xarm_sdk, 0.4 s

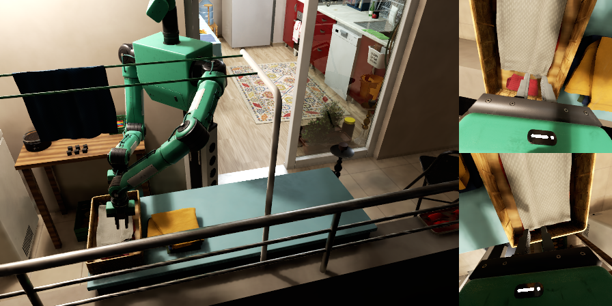R 502 0 913, 9 -8 -99, 71 -69 12, 24. L 646 153 910, 8 -7 -99, -71 70 -11, 24. Base. Camera 1275 1076 2013, -69 -43 -58, -53 85 1
right.set_servo_cartesian([501.8, -0.2, 913.1, 172.9, -0.3, 45.6])
right.set_gripper_position(184)
left.set_servo_cartesian([645.9, 153.5, 909.7, -173.7, 0.4, -134.6])
left.set_gripper_position(184)
base.move(0.0, 0.0, 0.0)

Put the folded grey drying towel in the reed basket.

right.set_servo_cartesian([512.6, -11.4, 926.4, 172.2, -0.3, 45.6])
left.set_servo_cartesian([658.6, 143.7, 922.6, -172.8, 0.4, -134.5])
base.move(0.1, -0.1, 0.0)
